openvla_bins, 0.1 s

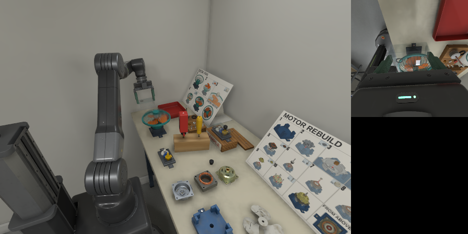R -193 -108 1111, 15 95 26, 91 -23 34, 96. Base. Camera 649, -2 -85 -52

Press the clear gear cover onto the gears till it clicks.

131 123 116 128 121 124 200 128 128 128
